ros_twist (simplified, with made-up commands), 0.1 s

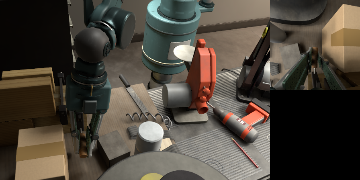R 727 -641 72, 23 -17 -96, -11 -98 15, 20. Camera 1200 -702 738, -67 29 -68, 33 94 8

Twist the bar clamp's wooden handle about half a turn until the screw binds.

twist: {linear: {x: 0.011, y: 0.006, z: -0.002}, angular: {x: -0.65, y: 0.10, z: 0.04}}
gripper: {position: 0.000}
